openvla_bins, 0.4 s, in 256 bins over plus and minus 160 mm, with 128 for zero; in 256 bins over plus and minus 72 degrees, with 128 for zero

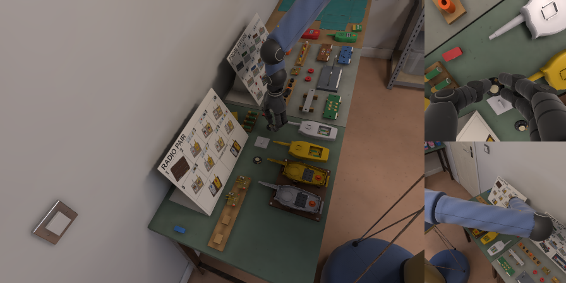R 272 -83 1190, 14 60 79, 51 64 -58, 13, tips 0 -18 176, 15 14 177, -15 20 178. Base. Camera 979, -15 -61 -78

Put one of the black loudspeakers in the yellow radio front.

150 187 72 130 143 144 0 128 129 128 128 128 128 128 128 128 128 128 128
